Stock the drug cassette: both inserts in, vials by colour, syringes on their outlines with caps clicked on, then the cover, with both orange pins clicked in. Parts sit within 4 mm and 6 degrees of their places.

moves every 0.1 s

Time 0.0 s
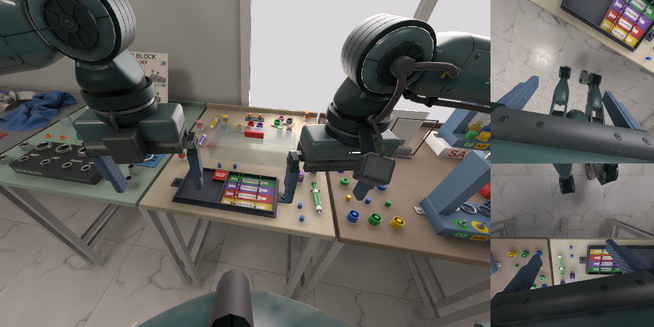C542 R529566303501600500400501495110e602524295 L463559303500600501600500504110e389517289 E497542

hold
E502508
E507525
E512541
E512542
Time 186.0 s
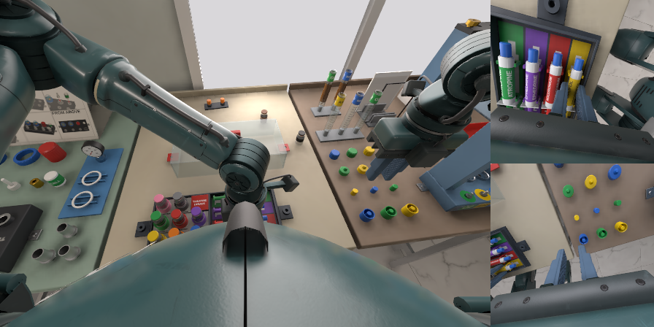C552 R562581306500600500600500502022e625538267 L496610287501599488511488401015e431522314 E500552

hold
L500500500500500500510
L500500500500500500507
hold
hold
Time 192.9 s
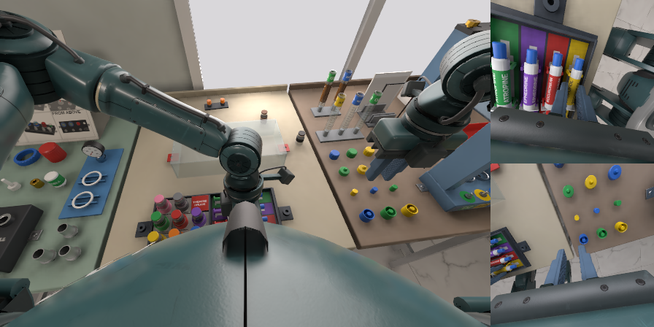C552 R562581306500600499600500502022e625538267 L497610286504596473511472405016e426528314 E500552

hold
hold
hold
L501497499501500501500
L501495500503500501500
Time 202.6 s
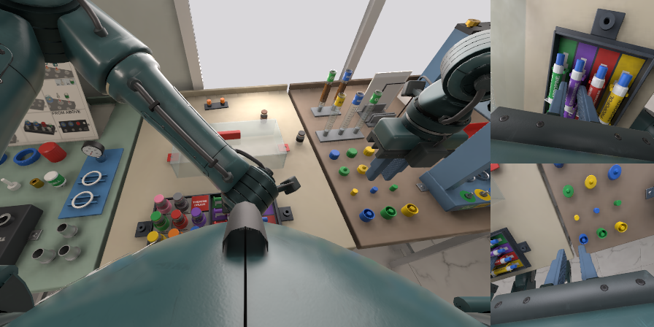C552 R562581306500600500600500502022e625538267 L495610302496594535510535407020e444513311 E500552

L500490496
L500488497499500500500
L500489500496500500500
L498493509490500499500
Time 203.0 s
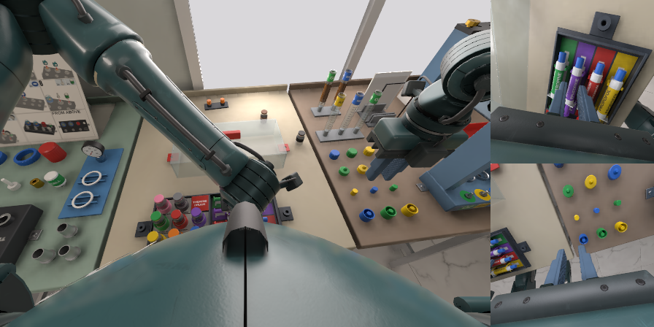C552 R562581306500600500600500502022e625538267 L495606302496595532510533406020e441510311 E500552

L497498517485500498500
L496501519483500498500
L497501516485501498500
L499500509492501499500
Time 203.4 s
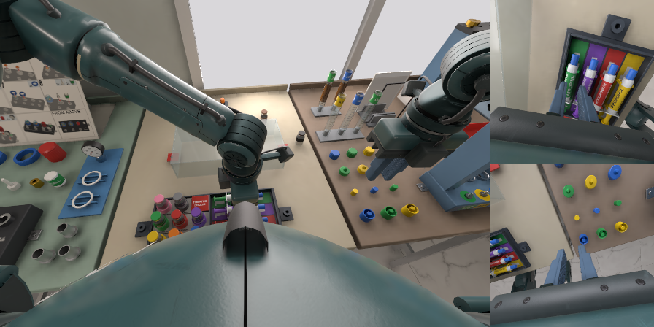C552 R562581306500600500600500502022e625538267 L494605308499599511511511401020e429514311 E500552

hold
L500500500500500500500
L500500500
hold
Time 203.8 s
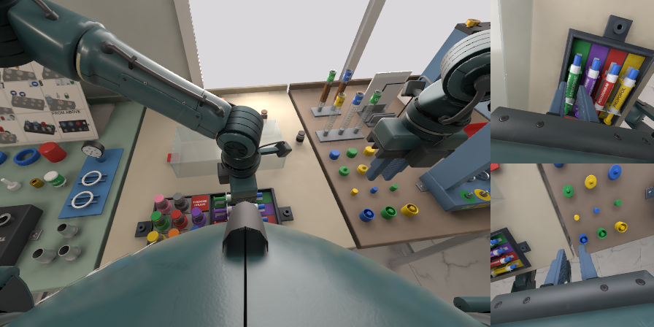C552 R562581306500600500600500502022e625538267 L494605309499600509511509401020e428514311 E500552

L501503501
L501505502
L500506501
L500506500
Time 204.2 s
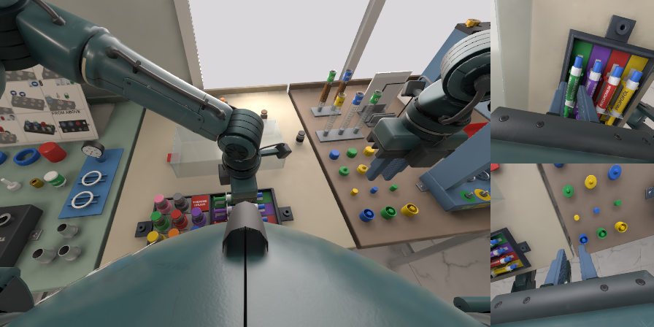C552 R562581306500600500600500502022e625538267 L494607310499600509511509401020e429515312 E500552

L500506500
L500506501
L500505501
L500504501
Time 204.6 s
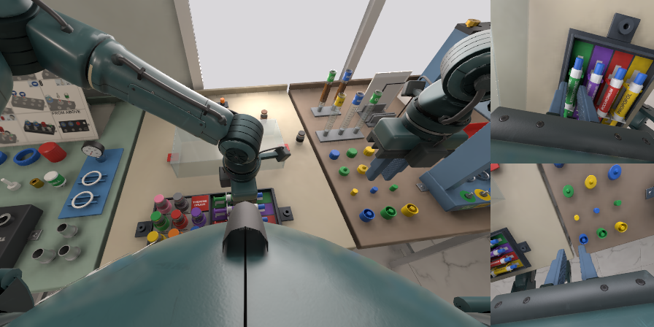C552 R562581306500600500600500502022e625538267 L494609310499600509510509401020e429517312 E500552

L500502500
L500501500
hold
L500500500500500500481
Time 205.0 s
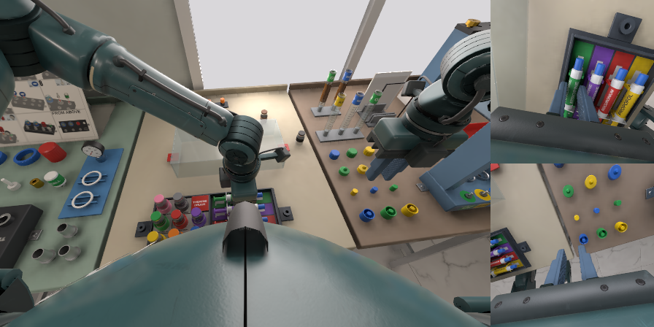C552 R562581306500600500600500502022e625538267 L494610310499600509511509401020e429517312 E500552

hold
hold
hold
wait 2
L500497500
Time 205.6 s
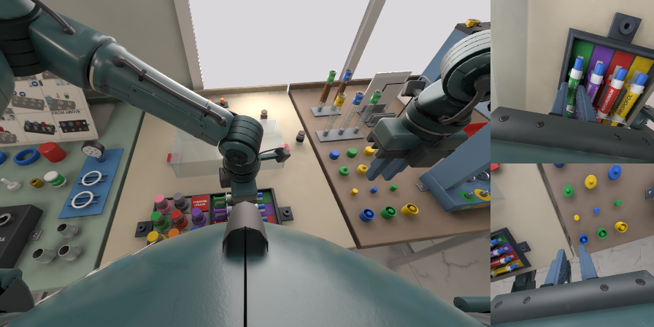C552 R562581306500600500600500502022e625538267 L494610310499600509510509401015e429517312 E500552

L500494500501500500500
L500495500505500501500e506490498
L500497500509499501500e511488498
L501498500510500501500
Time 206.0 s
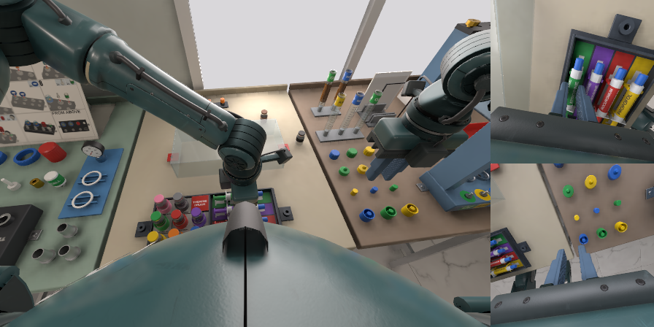C552 R562581306500600500600500502022e625538267 L494608310498598517511517402015e431514312 E500552

L501498501510500501500
L500499500507500501500
hold
hold
